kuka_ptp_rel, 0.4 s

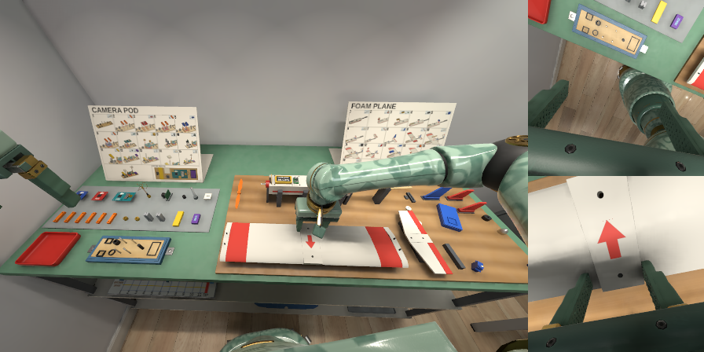R joints 91 46 -109 119 100 -86 -69, 388 -188 65, -2 0 -100, 17 99 0, 61. L joints 138 74 -109 122 154 -126 93, 365 342 330, 0 0 -100, 0 -100 0, 110. Torso joints 328. Base. Head -8 46. Camera 149 -11 565, 69 -10 -72, -14 -99 0

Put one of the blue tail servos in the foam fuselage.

R: PTP_REL {A1 2.34, A2 1.35, A3 0.47, A4 1.44, A5 2.86, A6 -1.35, A7 1.53}
R: GRIP(60.6)
L: PTP_REL {A1 0.01, A2 0.05, A3 0.00, A4 0.05, A5 0.00, A6 -0.01, A7 0.02}
